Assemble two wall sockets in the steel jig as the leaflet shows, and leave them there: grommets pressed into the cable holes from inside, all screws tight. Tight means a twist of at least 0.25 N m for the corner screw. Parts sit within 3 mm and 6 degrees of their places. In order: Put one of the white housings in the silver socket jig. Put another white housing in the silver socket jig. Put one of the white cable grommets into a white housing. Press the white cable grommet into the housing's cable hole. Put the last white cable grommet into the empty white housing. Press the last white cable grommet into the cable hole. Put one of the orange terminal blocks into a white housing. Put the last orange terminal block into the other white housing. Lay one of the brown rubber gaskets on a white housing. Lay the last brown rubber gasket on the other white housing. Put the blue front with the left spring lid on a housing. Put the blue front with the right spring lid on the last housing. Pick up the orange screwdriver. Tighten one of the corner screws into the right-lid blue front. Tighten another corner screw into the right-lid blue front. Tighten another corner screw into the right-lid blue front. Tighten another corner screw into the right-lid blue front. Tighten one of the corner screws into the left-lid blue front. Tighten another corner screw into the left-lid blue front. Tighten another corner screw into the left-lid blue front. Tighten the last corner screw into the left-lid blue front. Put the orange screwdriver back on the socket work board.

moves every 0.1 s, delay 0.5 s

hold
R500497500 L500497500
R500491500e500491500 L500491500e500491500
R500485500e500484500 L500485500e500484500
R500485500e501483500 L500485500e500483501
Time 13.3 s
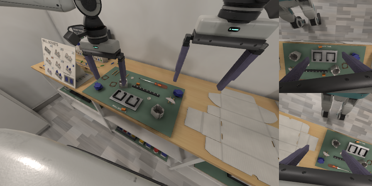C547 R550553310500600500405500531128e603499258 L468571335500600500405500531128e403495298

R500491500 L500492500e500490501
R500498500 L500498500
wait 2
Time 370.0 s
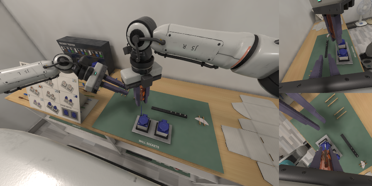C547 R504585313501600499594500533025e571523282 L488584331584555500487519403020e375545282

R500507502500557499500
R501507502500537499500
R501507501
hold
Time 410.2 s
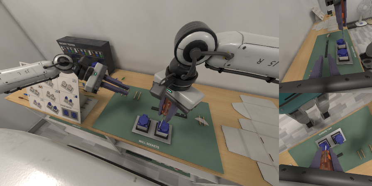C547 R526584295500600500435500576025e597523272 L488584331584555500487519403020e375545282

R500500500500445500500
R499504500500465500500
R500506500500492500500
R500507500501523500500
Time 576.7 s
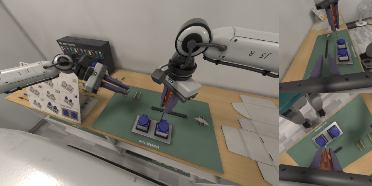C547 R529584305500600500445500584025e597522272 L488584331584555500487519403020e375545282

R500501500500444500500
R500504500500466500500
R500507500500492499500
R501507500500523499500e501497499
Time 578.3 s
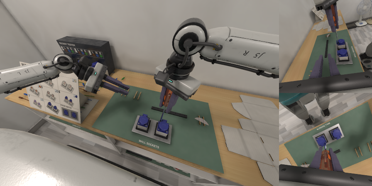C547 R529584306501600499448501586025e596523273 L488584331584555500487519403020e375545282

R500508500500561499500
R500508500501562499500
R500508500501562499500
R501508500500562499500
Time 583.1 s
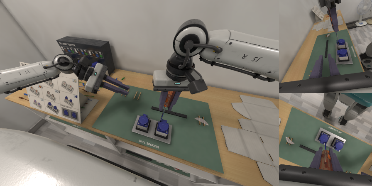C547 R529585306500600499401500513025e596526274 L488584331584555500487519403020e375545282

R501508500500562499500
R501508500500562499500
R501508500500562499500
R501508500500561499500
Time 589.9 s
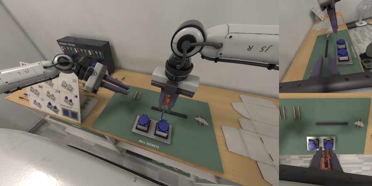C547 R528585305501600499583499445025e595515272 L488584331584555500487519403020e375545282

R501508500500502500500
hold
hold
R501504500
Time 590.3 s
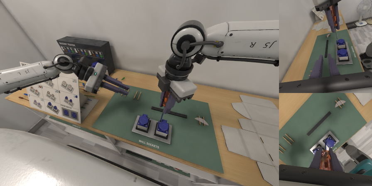C547 R528585306501600499533499406025e594510271 L488584331584555500487519403020e375545282

R501501499501498500500
R502500499501477500500
R501500499501453500500
R501500500500443500500
R501500500500441500500
R501500500500441500500
R500500500500441500500
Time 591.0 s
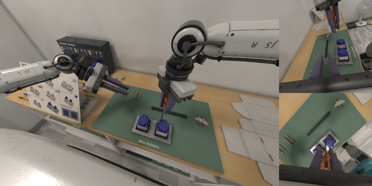C547 R529585305500600499534499406025e594510270 L488584331584555500487519403020e375545282

R500500500500440500500e502507501
R500500500500440500500
R501500500500441500500
R501500500500441500500
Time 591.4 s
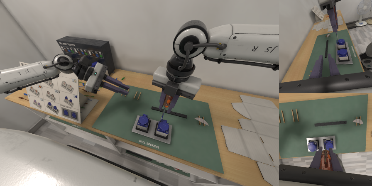C547 R529585305500600500591500458025e596515271 L488584331584555500487519403020e375545282

R501500501500440500500
R500500501500440500500
R500500501500441500500
R500500500500441500500e500505501
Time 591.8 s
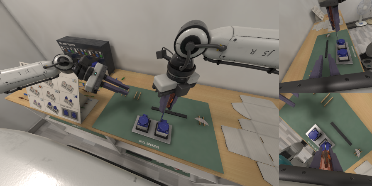C547 R529585305500600500589500545025e597518271 L488584331584555500487519403020e375545282

R500500500500441500500
R500500501500440500500
R499500501500440500500
R500500500500441500500
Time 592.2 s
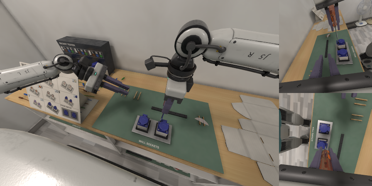C547 R529585305500600500520500598025e597523272 L488584331584555500487519403020e375545282

R500500500500441500500
R499500500500440500500e499502501
R499500500500440500500
R500501500501445500500
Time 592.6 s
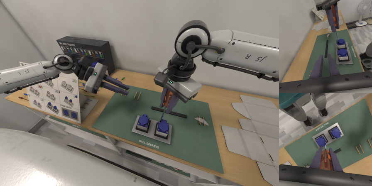C547 R529585305500600500436500577025e597525273 L488584331584555500487519403020e375545282

R500504500501466500500
R500506500500492499500
R500507500500523499500
R501507501500547499500
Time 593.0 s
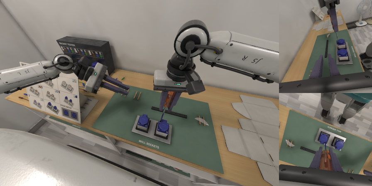C547 R529585305500600499400500498025e596528273 L488584331584555500487519403020e375545282

R502508501499559500500
R501508501499561499500
R501508501499561499500
R501508501500562499500e500494499
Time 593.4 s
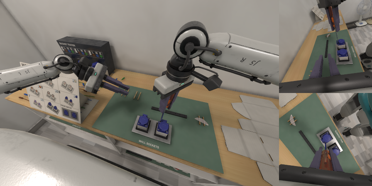C547 R529585305500600500414500449025e596529274 L488584331584555500487519403020e375545282

R501508500500562499500
R501508500500562499500
R501508500500562499500
R501508500500562499500
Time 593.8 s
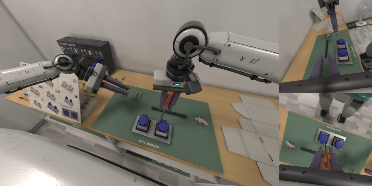C547 R529585306500600499403500524025e596528274 L488584331584555500487519403020e375545282

R501508500500562499500
R501508500501562499500
R501508500501562499500
R501508500501561500500e501494498
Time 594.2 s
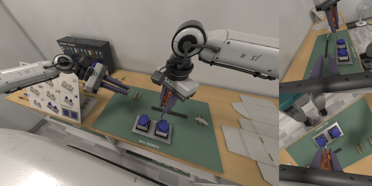C547 R529585306501600499458501591025e596524274 L488584331584555500487519403020e375545282

R501508500501561499500e501493498
R500508500500562499500e500493498
R500508501500562499500
R500508501501562499500
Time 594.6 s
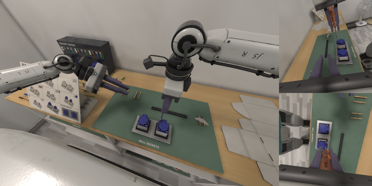C547 R529585306501600499545500589025e596522273 L488584331584555500487519403020e375545282

R501508500501562499500
R501508501501562499500
R501508501500562499500
R501508501500557499500
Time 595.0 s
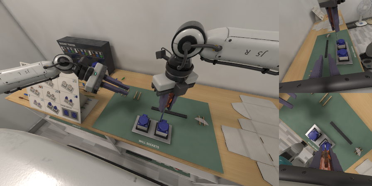C547 R529585305501600499598500520025e595518272 L488584331584555500487519403020e375545282

R501508501500536499500
R501508500500515499500
hold
hold
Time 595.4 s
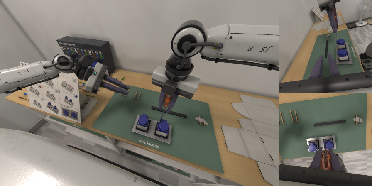C547 R529585305501600499576499436025e595514272 L488584331584555500487519403020e375545282

R501504499501501500500
R502500499501497500500
R502500499501477500500
R501500500500454500500
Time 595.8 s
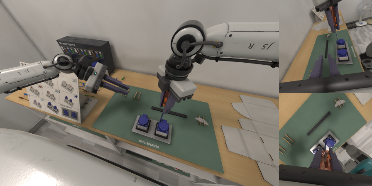C547 R528585306501600499533499406025e594512271 L488584331584555500487519403020e375545282

R500500500500443500500
R500500499500441500500e503507501
R501500500500441500500
R501500500500440500500
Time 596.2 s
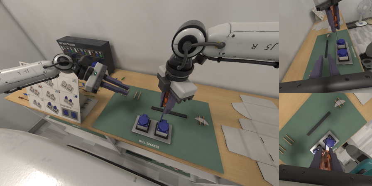C547 R529585305500600500535500406025e595512270 L488584331584555500487519403020e375545282

R501500500500440500500
R501500500500441500500
R501500501500441500500
R500500500500440500500
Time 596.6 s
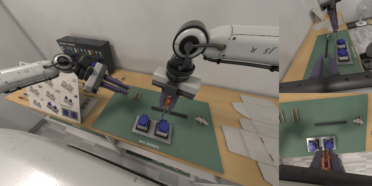C547 R529585305500600500591500458025e596516271 L488584331584555500487519403020e375545282

R500500501500440500500
R500500500500441500500e500505501
R500500500500441500500
R500500501500441500500
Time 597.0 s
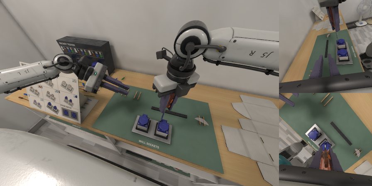C547 R529585305500600500590500545025e597520272 L488584331584555500487519403020e375545282

R500500501499440500500
R499500500500440500500
R499500500500441500500
R500500500500441500500
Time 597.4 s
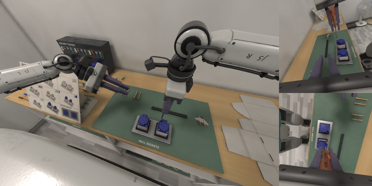C547 R529585305500600500521500598025e597523272 L488584331584555500487519403020e375545282

R500500501500440500500e499502501
R500500500500440500500
R499500500500441500500
R499501500500445500500
